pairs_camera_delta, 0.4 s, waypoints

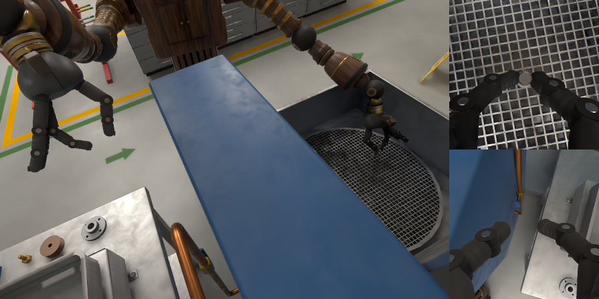R -229 -25 436, 50 82 29, -71 58 -40, 26, tips 0 -23 145, 23 98 133, 0 21 146, -23 98 133. L 632 -12 1009, 25 93 27, -97 26 3, 8, tips 0 15 145, 23 -99 133, 0 -11 146, -23 -99 133. Camera 919, -14 -62 -78

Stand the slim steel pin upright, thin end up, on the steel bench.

R: position x=+0 y=+0 z=+0 grip=+1 thumb thumb_x=+0 thumb_y=+0 thumb_z=+0 index index_x=+0 index_y=+5 index_z=-5 middle middle_x=+0 middle_y=+0 middle_z=+0 ring ring_x=+0 ring_y=+5 ring_z=-5 | L: position x=-1 y=-7 z=-8 grip=-8 thumb thumb_x=+0 thumb_y=-9 thumb_z=-4 index index_x=+0 index_y=+9 index_z=+7 middle middle_x=+0 middle_y=+13 middle_z=-6 ring ring_x=+0 ring_y=+9 ring_z=+7
